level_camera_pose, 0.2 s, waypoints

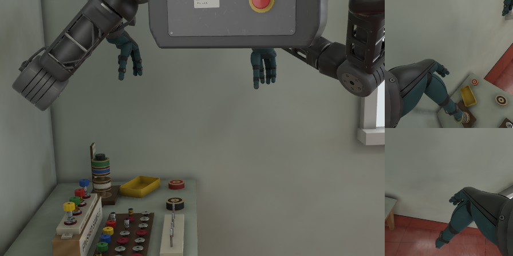R 201 223 1632, 0 100 0, 33 0 94, 96, tips 15 -12 123, 21 106 124, 4 106 125, -13 107 122. L -193 183 1614, 0 100 0, -33 0 -94, 96, tips 15 11 123, 23 -103 125, 6 -105 125, -10 -40 68. Base. Camera 591, -1 21 98, 100 3 0
R550556658500600500533500594096t500500500i500500500m500500500r500500500 L452546654500600500467500406096t500500500i500500500m500500500r500500500 B500500500

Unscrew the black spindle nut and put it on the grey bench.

L447553654500600500476500403076t500487501i500514501m500513500r500500498
